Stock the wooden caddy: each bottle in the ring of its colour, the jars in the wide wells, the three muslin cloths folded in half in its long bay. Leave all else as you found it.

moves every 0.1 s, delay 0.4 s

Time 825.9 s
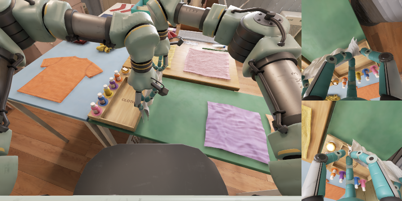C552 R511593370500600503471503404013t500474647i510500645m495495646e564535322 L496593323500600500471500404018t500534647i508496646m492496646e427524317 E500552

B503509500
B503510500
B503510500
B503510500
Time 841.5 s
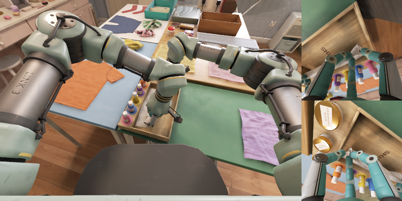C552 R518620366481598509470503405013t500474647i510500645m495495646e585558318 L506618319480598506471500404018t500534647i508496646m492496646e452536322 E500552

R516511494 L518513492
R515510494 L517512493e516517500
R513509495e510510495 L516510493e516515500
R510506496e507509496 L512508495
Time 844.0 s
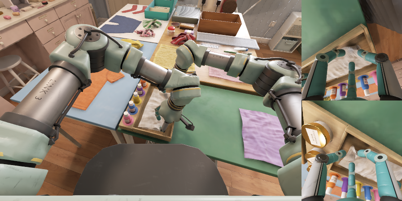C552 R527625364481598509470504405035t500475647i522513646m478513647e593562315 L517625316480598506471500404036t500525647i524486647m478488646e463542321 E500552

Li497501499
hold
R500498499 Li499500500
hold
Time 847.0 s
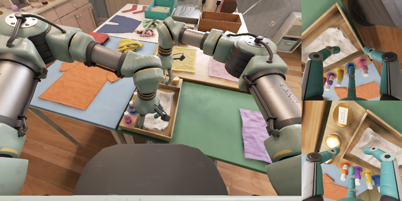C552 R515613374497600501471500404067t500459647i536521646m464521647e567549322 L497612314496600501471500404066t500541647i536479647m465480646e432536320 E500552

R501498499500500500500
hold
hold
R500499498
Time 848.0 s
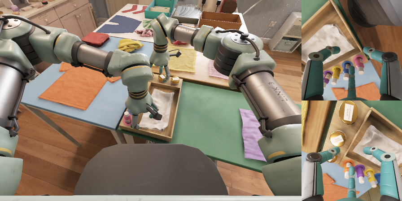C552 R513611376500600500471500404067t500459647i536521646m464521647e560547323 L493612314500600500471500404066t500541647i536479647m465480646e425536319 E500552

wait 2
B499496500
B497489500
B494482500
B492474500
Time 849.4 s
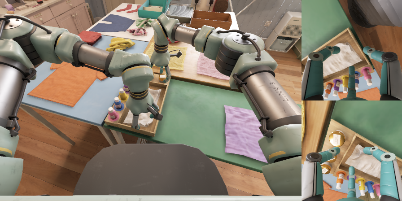C552 R514612376500600500471500404067t500459647i536521646m464521647e561547323 L494612314500600500471500404066t500541647i536479647m465480646e426536318 E500552

B479431500
B479431500
B478431500
B479432500
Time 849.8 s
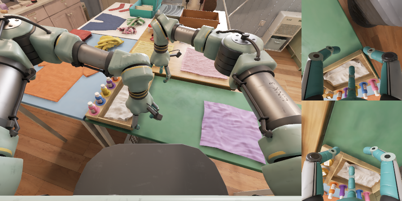C552 R513612376500600500471500404067t500459647i536521646m464521647e561547323 L493612314500600500471500404066t500541647i536479647m465480646e426536318 E500552

B480433500
B480436500
B481439501
B483443501
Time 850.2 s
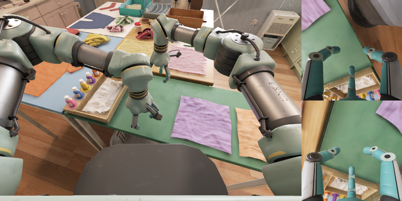C552 R513612376500600500471500404067t500459647i536521646m464521647e560547323 L493612314500600500471500404066t500541647i536479647m465480646e425536318 E500552

B484448500
B485454500
B488460500
B490467500
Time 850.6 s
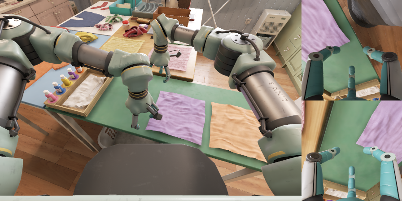C552 R513612376500600500471500404067t500459647i536521646m464521647e559547323 L493612314500600500471500404066t500541647i536479647m465480646e425536319 E500552

B492474500
B494481500
B497489500
hold
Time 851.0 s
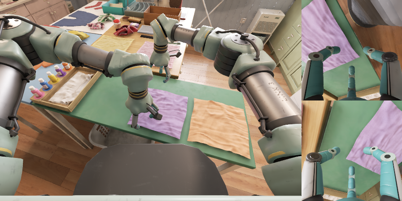C552 R513612376500600500471500404067t500459647i536521646m464521647e559547323 L493612314500600500471500404066t500541647i536479647m465480646e425536319 E500552

hold
R499504499 L498504499 B500500500
R501510498 L501510498
R504519497 L504519498
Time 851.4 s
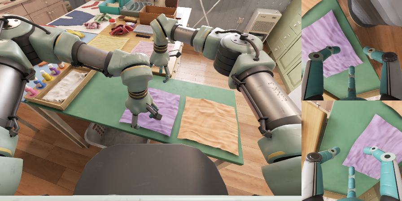C552 R512612376500600500471500404067t500459647i536521646m464521647e559547323 L493612314500600500471500404066t500541647i536479647m465480646e424536319 E500552

R504526497 L504527499
R503532497 L503533499
R502535497 L502535499
R502533497 L501533499500500499500
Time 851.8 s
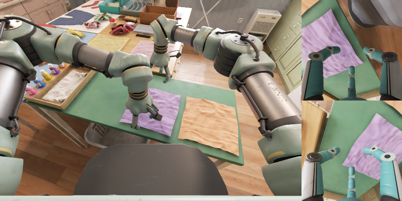C552 R513613376500600500471500404067t500459647i536521646m464521647e561548323 L493613314500600500471500404066t500541647i536479647m465480646e426537319 E500552

R501529497 L501529499
R501522497 L501523499
R500516498 L501516499
R501510498 L500510499
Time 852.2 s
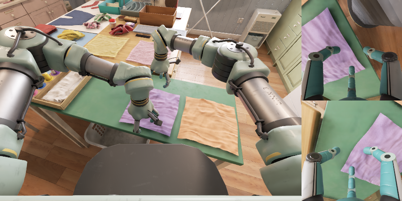C552 R514622376500600500471500404067t500459647i536521646m464521647e560554323 L494622314500600500471500404066t500541647i536479647m465480646e427543320 E500552

L500506499
R501502499
L500501499
hold
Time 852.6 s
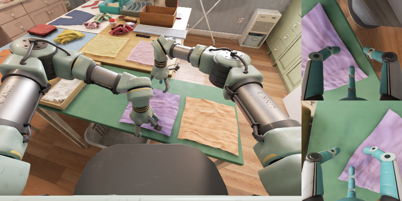C552 R514631375500600500471500404067t500459647i536521646m464521647e560559322 L494631314501600500471500404066t500541647i536479647m465480646e428550320 E500552

L500500499
hold
hold
hold
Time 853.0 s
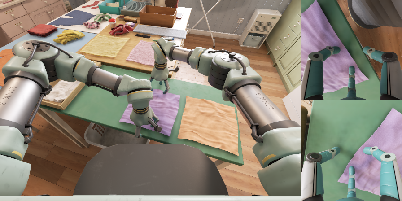C552 R514633375500600500471500404067t500459647i536521646m464521647e560560322 L494633314501600500471500404066t500541647i536479647m464480646e428551320 E500552

R500500498t500505500i497498500m503498500 Lt500495500i496502500m503502501
R500500497t500512500i490494500m510494500 L501500500t500488500i490506500m510506500
Rt500512500 Lt500488500i489506500
R500500496t500513500i490494500m511494500 L501500501t500487500i489506500m508504500
Rt500506500i491495500m511494500 Lt500497499i497502499m504502499
R502500497t500506499i496498500m500500499 L502500501t500489496i486508495m516509495
R502500497t500503500i496498500 Lt500497500i495503500m507504500
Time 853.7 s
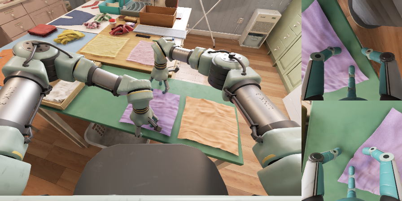C552 R514633375500600500471500404056t500466647i531518646m467519647e560561322 L494633314501600500471501404056t500534647i531482647m467481647e428551320 E500552

R502500496t500504499i497498499m507497498 L502500501m505502501
Rt500509496i489493495m517491495 L501499501m501500502
R500499496t500499500i499499500m506497500 L501499501t500495498i494504497m507503498
R500499497t500497501m503499501 L501499502t500499500i501499501m502500501
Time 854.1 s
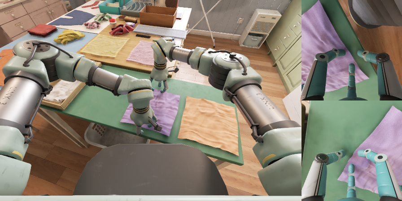C552 R514633375500600500471500404040t500476647i522513646m470516647e560560322 L495633315501600500471500404033t500523645i520488645m476487645e429551320 E500552

R499499496t500498501i501501501m499501501 Lt500501501m501499501
Rt500508497i490495496m509495496 L501499501
Rt500501500i499500500m501500500 Lt500502500i503498501
Rt500497502i504502502m499501502 Lm498498501
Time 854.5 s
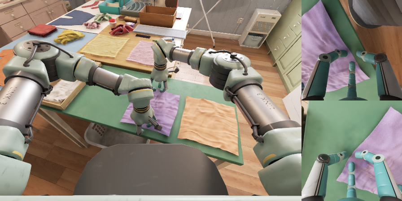C552 R514633374500600500471500404025t500480645i517510645m480511645e561561322 L495633316501600500471500404025t500521645i517491645m481490645e429551320 E500552

Rt500494502 Li503498501m498497501
hold
Li503498501m497497501
Lm497497501
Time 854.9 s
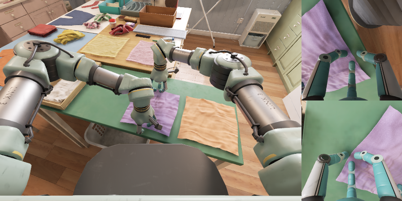C552 R513633373500600500471500404020t500482645i514508644m483510644e561561322 L495633316501600500471500404027t500523647i518489646m481490646e429551321 E500552

Ri502501501m498501501 Lm497497501
Rt500496500i507504501m494504501 Lt500504500i507496500m493494501
Rt500487501i516509501m485509501 L500499499t500513500i516490500m484489501
R501499500t500482500i523513500m477513500 L500499498t500517500i522487499m478486500
Rt500486500i522513499m477513499 L499499497i521488499m477486499
R501499500i517510498m482510498 L499499497t500507500i509495500m482489499
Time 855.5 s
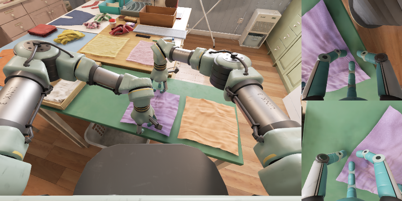C552 R513633373500600500471500404028t500477646i519511646m481511646e561561322 L495633316501600500471500404030t500523646i520489646m480489646e429551321 E500552

R501499500i507504499m489506499 L499499497i498501500m489494498
R501498501i497498500m497502500 L499499497i494504501m502502501
R501498501i492496501m506496501 L499499496m508506501
R501498501i493496501m509495501 Lm509507501
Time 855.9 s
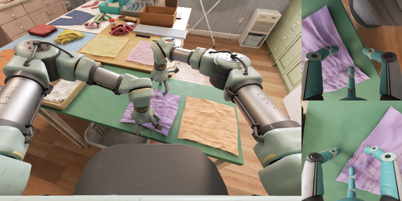C552 R514633374500600500471500404072t500460647i540523646m461523646e561560322 L495633316501600500471500404073t500540646i541476646m460476646e429551320 E500552

Ri495497501m508495501 L499499497i498501500m507505500
R501499501m506497501 L500499497i498501500
R501499501i497498500m505497500 L500499497m504502500
L500500497m503502500
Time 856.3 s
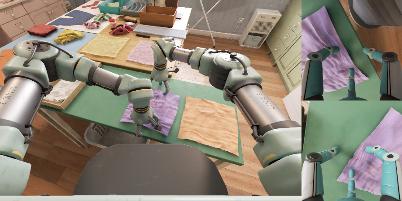C552 R514633374500600500471500404075t500459647i539523646m457525646e560560322 L495633315501600500471500404072t500541646i537478647m459476646e428551320 E500552

R502500501i498498500m504497500 L500500497
Ri499499500
Li499502499
Rm502497500
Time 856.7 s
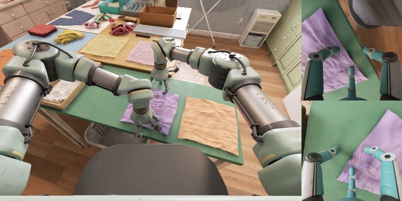C552 R514633375500600500471500404068t500459647i536521647m463522647e560560322 L494633315501600500471500404067t500541646i536479647m464479646e428551320 E500552

Ri501500500 L500500498i499502500m501501501
Li500501500
Rm502496500 Li501500500
Rm502496499 Li501499500m500502500
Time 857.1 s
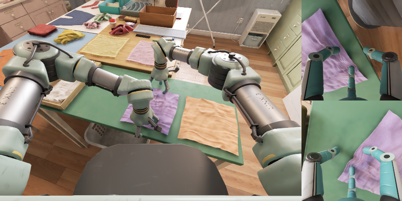C552 R514633375500600500471500404066t500459647i535520647m464522647e560561322 L494633314501600500471501404066t500541646i535479646m465479646e428551320 E500552

Rt500504500i496498500m505495499 Lt500496500i496501500m504504500
R501500498t500512500i490494500m511493500 L500500500t500488500i490505500m510507499
R500500497t500512500i490494500 Lm510507500
Rt500512500i489493500m510495500 L501500500t500488500i490506500m500501499
R500500497t500505500i489494500m506497500 L501500500t500498500i499501500m502502499
R501501497t500505500i495497500m502500500 L502501501t500493498i491505497m512508496
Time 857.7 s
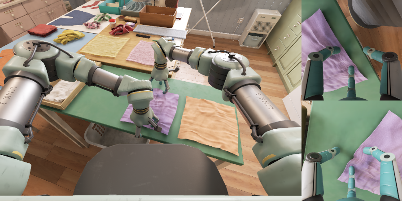C552 R514633376500600500471500404065t500459647i535521647m466519646e560561322 L494633314500600501471501404065t500541646i535480646m465479647e429551321 E500552

R502501496t500502500m502499499 Lt500497500i498502500m503502500
Rt500507498i492495496m511495496 L502500502t500496501i497502501m508505501
R501501496t500502500i497498499m505499499 Li499501501m502501501
R500500496m505499500 L501499502t500499500i499500501
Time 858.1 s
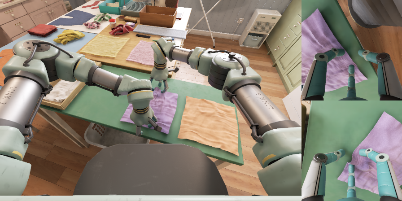C552 R514633375500600500471500404042t500473647i525514647m472515647e560560322 L494633315500600500471501404046t500527646i525486646m468481646e429551321 E500552

Rm502499501 Lm504501500
R500499496m501500501 L501500502
R500500496t500508497i492496497m508496497
R500500496t500499500i501501501m502500501 L502500501i499500500
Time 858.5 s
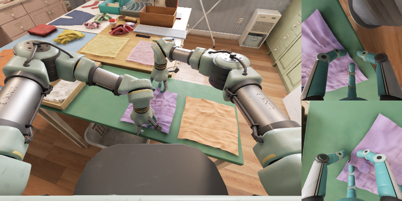C552 R514633374500600500471500404030t500478646i519511645m477513645e560561322 L495633315500600500471500404035t500524647i521488646m475487646e429551321 E500552

Rt500498501m502501501 L502500501t500491497i488506495m512505496
Lt500500501i500499500m503499500
Lt500496499i495502498m506502498
Rm499503501 Lt500505501i505497502m498498502
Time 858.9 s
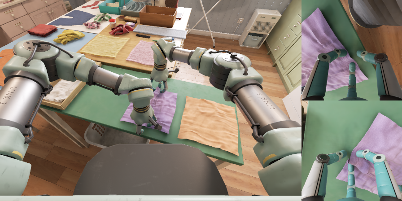C552 R514633374500600500471500404028t500479646i518510646m479511646e561561322 L495633316500600500471500404033t500523646i520489646m476489646e429551321 E500552

Lt500504501m498498502
Ri503501501
Li503498502m497498502
Ri493496501m507497501 Li503498501m497497501
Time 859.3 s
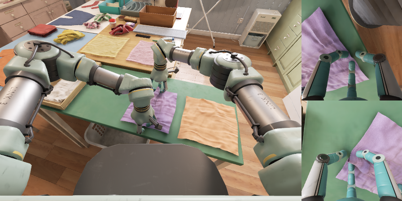C552 R513633374500600500471500404028t500477647i518511646m481510646e561560322 L495633316501600500471500404023t500520646i516491645m482490645e429551320 E500552

Li503498501m497497502
Ri492495500m508496500 Li503498501m496497502
Ri489494497m511495497
Ri489494496m512494496 Li502499501
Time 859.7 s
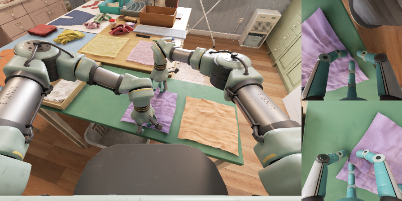C552 R514633374500600500471500404028t500477647i519511646m481510646e561561322 L495633316501600500471500404027t500523647i518489646m482490646e429551321 E500552

R500501499
Ri494497498 Lm496497502
hold
Rm504498498 Li502499501
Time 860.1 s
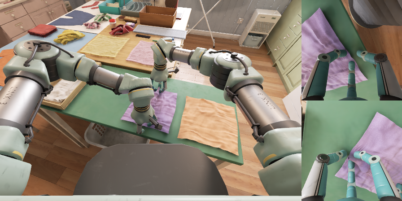C552 R514633374500600500471500404016t500477647i511506647m489506647e561560323 L495633316501600500471500404029t500523647i520488646m481489646e429551321 E500552

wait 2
R500499499 L500498499t500508500i510494501m487492501
R500498499 L499497498t500516500i519489500m478487500
R500496498 L499496498t500516500i522487499m475485499
R500494498 L499496498t500511500i519489498m479488498
R500493497 L500496499i504498499m495497499
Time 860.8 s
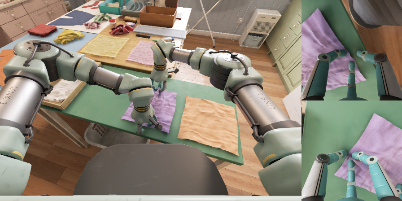C552 R513633373500600500471500404012t500477647i509504646m492504646e561561323 L495633316501600500471500404030t500524647i520488647m481489647e429551321 E500552

R500492497 L500497500i496502500m505503500
R500492497 L500498501i493504501m509505501
R499492497 L500498502
R499493497 L500499502m503503500
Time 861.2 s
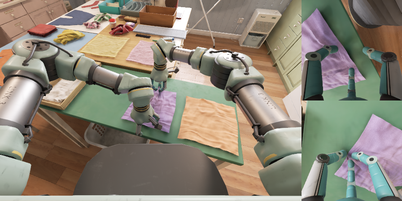C552 R513632373500600500471500404012t500477647i508503646m491503646e561560322 L495632316501600500471500404078t500541647i542476646m456474646e429550320 E500552

R500493497 L500499502
Lm501501500
R500495498 L500499501
hold
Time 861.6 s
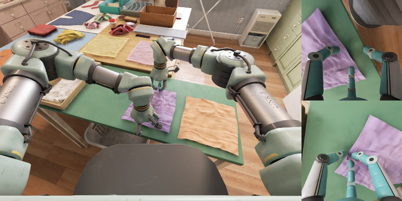C552 R513630373500600500471500404012t500476647i508503646m491503646e562559322 L495632316501600500471500404068t500541647i536479647m463478647e428550320 E500552

L500500500
L500501499
L500502499
L500503499
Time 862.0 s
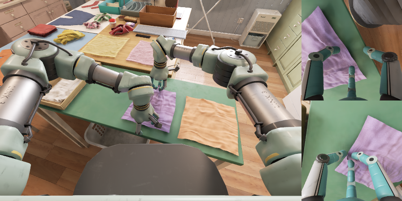C552 R513629372500600500471500404012t500476647i508503646m491503646e563558322 L495632317501600500471500404067t500541647i536479647m464480647e428550320 E500552

hold
L501502499
hold
hold
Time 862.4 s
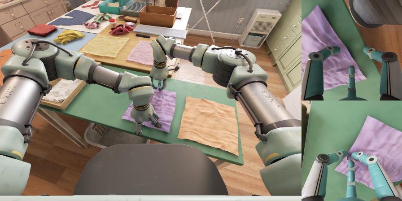C552 R513629372500600500471500404012t500476647i508503646m491503646e562558322 L495632317501600500471500404067t500541647i536479647m464480647e428550320 E500552

Lm500499500
hold
L500500498
hold
Li501499500
R501498499 Lm501499501
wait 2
L500501499t500491500i493504500m507503500
L501501500t500488500i490506500m511506500
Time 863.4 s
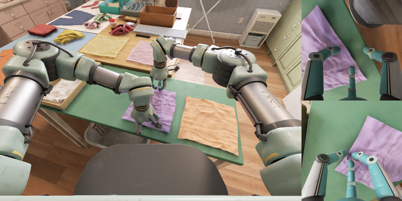C552 R513629372500600500471500404012t500476647i508503646m491503646e562558323 L495633317501600500471501404067t500541647i536479646m464479647e429550320 E500552

L501501501t500487500i490506500
Lt500489500i489506500m500499500
L502501500t500494500i496503500
Lt500496500i496503500m499498499
L502501500t500497499i496502499m506501499
L501501501t500489495i486508494m518508495
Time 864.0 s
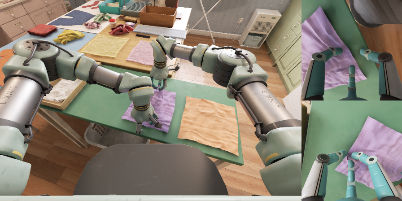C552 R513628372500600500471500404012t500476647i508503646m491503646e562558323 L495633318500600501471501404052t500531647i528484647m466482647e429550320 E500552

Lt500499500i497502500m507502500
L500500501t500502501i500500501m509504501
L501499501t500498500i497502500m504502500
Lt500486494i485509492m515508494
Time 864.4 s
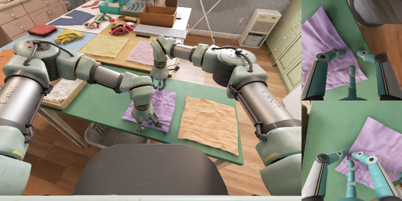C552 R513628372500600500471500404012t500476647i508503646m491503646e562558323 L495633318500600501471501404043t500524647i523487647m465482646e429550321 E500552

Lt500482492i479512488m520510490
L501500500t500507503i507496503m501499503
Lm493496506
hold
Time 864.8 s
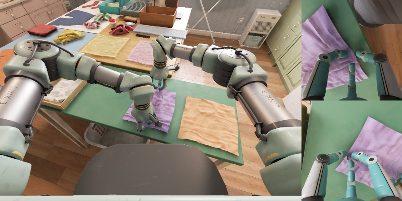C552 R513628372500600500471500404012t500476647i508503646m491503646e562558323 L495633319500600500471500404029t500521646i518490646m476488646e429550321 E500552

Lm493496503
Lt500504501i504498501m493496503
Lt500504501m493496503
Li503498501m492497503
